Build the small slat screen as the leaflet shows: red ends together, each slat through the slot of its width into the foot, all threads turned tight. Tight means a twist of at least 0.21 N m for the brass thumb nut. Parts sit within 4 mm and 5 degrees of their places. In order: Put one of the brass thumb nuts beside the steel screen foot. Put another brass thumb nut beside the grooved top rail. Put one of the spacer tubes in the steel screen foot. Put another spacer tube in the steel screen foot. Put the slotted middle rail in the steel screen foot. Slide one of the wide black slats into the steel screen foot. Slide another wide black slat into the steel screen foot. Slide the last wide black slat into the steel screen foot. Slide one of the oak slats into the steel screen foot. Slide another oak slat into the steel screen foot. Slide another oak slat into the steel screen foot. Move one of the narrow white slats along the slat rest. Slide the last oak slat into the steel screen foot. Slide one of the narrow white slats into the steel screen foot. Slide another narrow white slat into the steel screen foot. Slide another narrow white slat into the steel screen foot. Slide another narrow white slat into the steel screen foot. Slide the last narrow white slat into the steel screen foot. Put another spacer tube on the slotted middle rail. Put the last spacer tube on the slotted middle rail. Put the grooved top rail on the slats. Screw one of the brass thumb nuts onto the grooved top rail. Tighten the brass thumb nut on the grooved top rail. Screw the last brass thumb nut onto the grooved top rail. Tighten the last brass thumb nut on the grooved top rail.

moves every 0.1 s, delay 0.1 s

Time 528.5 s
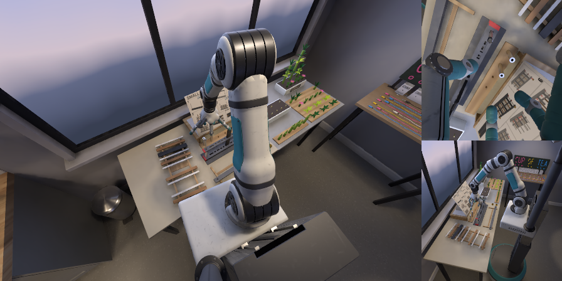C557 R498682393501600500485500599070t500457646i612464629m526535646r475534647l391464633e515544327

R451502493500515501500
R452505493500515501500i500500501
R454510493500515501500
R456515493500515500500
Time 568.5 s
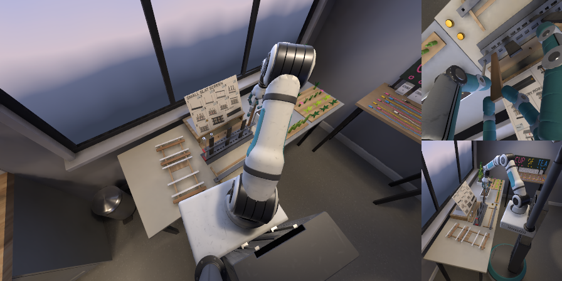C557 R568671427500600500445500584023t500485641i589471645m516514644r484514644l411471645e546556341

R501531499
R500536499
R500535499
R499527498
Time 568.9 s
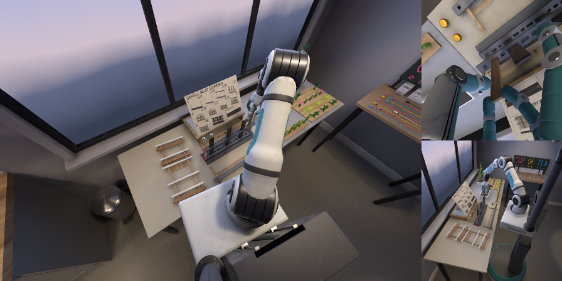C557 R569685427500600500445500584023t500485641i589471645m516514644r484514644l411471645e547562346

R499519498
R500512498
R500507499m494498498r506498498
R500505498t500495502i506498497m497502500r503502500l494498497
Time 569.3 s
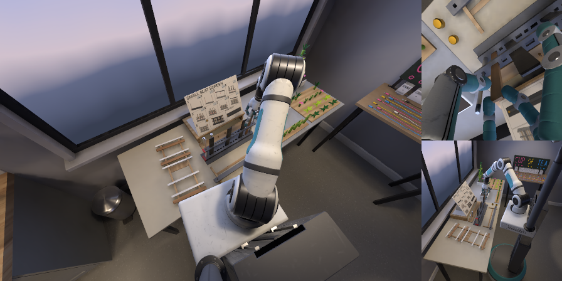C557 R569693427500600500445500584023t500485641i589471645m516514644r484514644l411471645e548567349

R501505497t500485504i516495491m503510502r497509502l487496492
R501504497t500480505i518494488m507515503r494514503l478493485
R501504497t500484503i515495489m506514502r494514502
R501504496i510496492m504509501r496509501l489496491
